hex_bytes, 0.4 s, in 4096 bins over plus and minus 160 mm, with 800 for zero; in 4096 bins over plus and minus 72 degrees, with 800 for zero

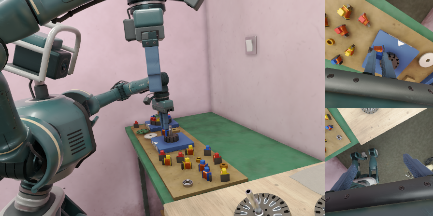R -19 55 469, 0 100 0, 3 0 -100, 110. L -22 331 1053, 0 100 -1, -51 1 86, 14. Base. Camera 465, -2 23 97, 100 10 0

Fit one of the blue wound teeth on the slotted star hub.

800800800800800800000645BDF8567F87FB6C6FF8800800800
